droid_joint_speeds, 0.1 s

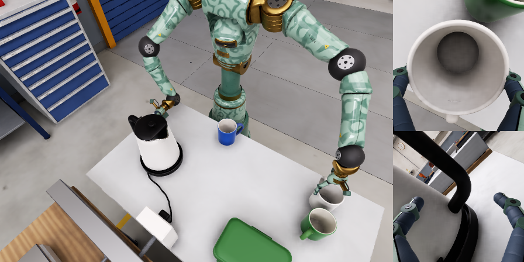R joints 60 23 -143 77 -36 -91 -75, 425 -156 86, 100 1 0, 0 -74 -67, 64, tips 0 -38 96, 0 37 97. L joints 66 74 -114 53 -61 33 -91, 304 566 90, 22 13 -97, 50 -87 0, 72, tips 0 42 97, 0 -41 97. Torso joints 551. Camera 755 430 823, -45 -41 -79, -60 79 -7

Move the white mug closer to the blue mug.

[0.00, 0.00, 0.00, 0.00, 0.00, 0.00, 0.00, 0.23, 0.000, 0.000, 0.000, 0.000, 0.000, 0.000, 0.49, 0.34, -0.13, 0.66, -0.78, 0.10, 0.63, 0.31, 0.000, 0.000, 0.000, 0.000, 0.000, 0.000, 0.000]
